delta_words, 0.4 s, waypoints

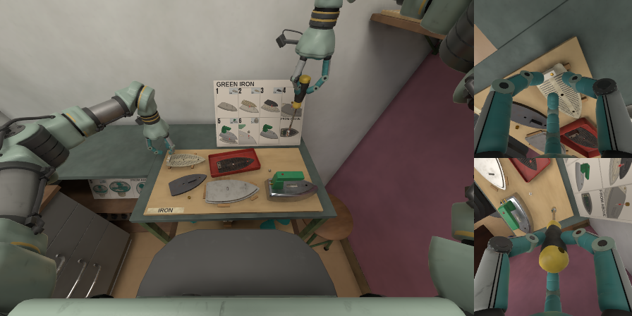R 203 222 488, 0 100 0, 79 0 61, 25, tips 0 -20 144, 18 10 144, -17 10 144. L -304 482 479, 0 100 0, -3 0 100, 30, tips 0 23 147, 20 -12 146, -20 -12 147. Base. Camera 559, 0 75 67, 100 0 0

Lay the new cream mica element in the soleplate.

R right 0 close 15t499520489i462485471m538484470 L right 1 down 37 cw 1 open 1t500500500i500500500m500500500 B500500500
